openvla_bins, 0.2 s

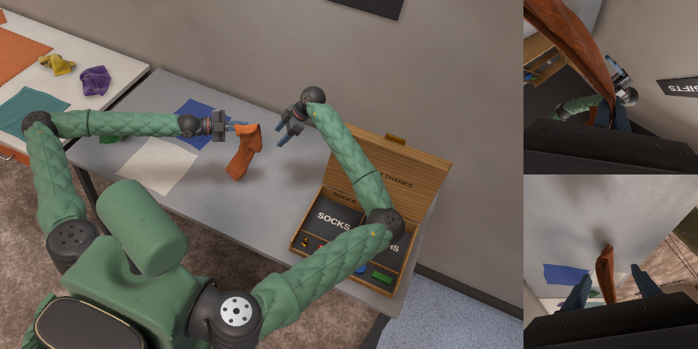R 67 -145 1659, -53 56 63, 7 78 -63, 70. L -61 -178 1617, 100 -1 7, 1 -97 -23, 6. Base. Camera 2258, 4 -63 -78

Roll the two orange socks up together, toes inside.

128 128 128 128 128 128 163 128 127 127 82 129 124 13 128 128 128
